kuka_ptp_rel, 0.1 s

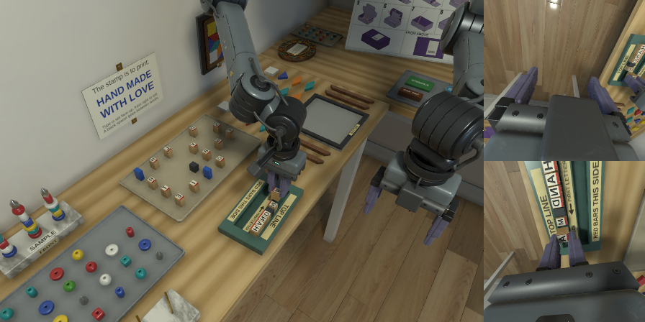R joints 14 13 -58 78 -52 -67 -78, 286 -22 72, 0 0 -100, 8 -100 0, 19. L joints -15 -9 12 115 -35 -100 20, 330 240 216, 0 0 -100, 0 -100 0, 94. Torso joints 771. Base. Camera 778 247 725, -56 -43 -71, -60 80 -1

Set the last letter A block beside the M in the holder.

R: PTP_REL {A1 0.04, A2 0.02, A3 -0.18, A4 -0.10, A5 0.21, A6 0.12, A7 -0.06}
R: GRIP(10.9)
